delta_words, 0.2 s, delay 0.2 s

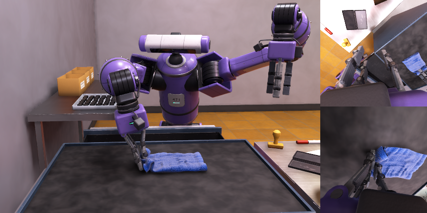R -56 390 827, 21 98 4, 96 -21 18, 4. L 403 203 982, 0 100 0, -43 0 -90, 50. Camera 521, 0 26 97, 100 0 0

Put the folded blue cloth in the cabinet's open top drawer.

R right 11 up 31 away 2 tipnear 3 tipleft 5 close 4 L right 0
